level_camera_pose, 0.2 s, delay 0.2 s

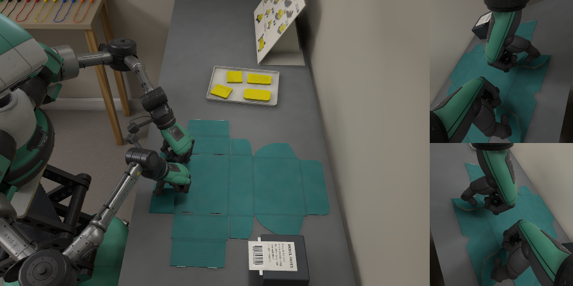R -131 945 683, -13 99 -7, 83 15 53, 9, tips 16 15 107, 20 35 72, 6 44 74, -10 40 66, -21 39 59. L -127 943 790, -11 99 9, -78 -14 61, 9, tips 16 -16 107, 20 -35 72, 6 -44 74, -10 -40 66, -22 -39 60. Base. Camera 973, -1 73 68, 100 1 0
R467736421487599493583515553009t500500500i500500500m500500500r500500500l500500500 L468736447489599509422486561009t500500500i500500500m500500500r500500500l500500500 B500500500

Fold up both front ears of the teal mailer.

R483722413499600501577500563009i500500499r500500501 L486721454501600498429502571009t500501501m501500501r499500500
